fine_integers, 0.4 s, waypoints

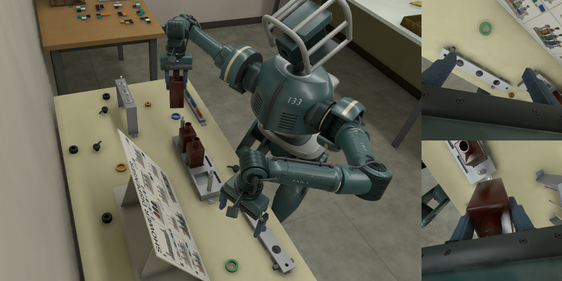R 269 -339 245, 8 13 -99, 77 -63 -2, 51. L 522 179 210, 0 0 -100, 0 -100 0, 110. Base. Camera 1007 422 995, -57 -44 -69, -67 73 9
26876,-33922,24494,-27578,-13053,-1986,5144,52180,17883,20991,31415,7,0,11000,0,0,0

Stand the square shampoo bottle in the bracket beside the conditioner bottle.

30908,-24135,26061,-23926,-12828,-7587,4551,52188,17933,20947,31414,15,-5,11000,-9,7,0
